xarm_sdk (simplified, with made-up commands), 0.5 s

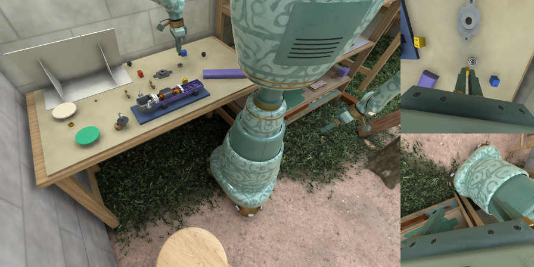R -23 -343 644, 11 44 -89, -53 78 32, 110. L 340 395 880, 1 0 -100, 94 34 1, 7. Base. Camera -665 310 1408, 64 -1 -77, -3 -100 -1
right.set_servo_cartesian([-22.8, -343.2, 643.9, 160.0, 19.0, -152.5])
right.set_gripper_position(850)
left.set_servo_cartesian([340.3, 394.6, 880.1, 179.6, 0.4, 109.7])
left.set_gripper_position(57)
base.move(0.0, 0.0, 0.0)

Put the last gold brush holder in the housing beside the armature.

right.set_servo_cartesian([-22.9, -343.3, 643.9, 160.0, 19.0, -152.4])
left.set_servo_cartesian([214.9, 405.0, 884.8, 179.9, 0.5, 115.1])
left.set_gripper_position(3)
base.move(0.0, -0.1, 0.0)
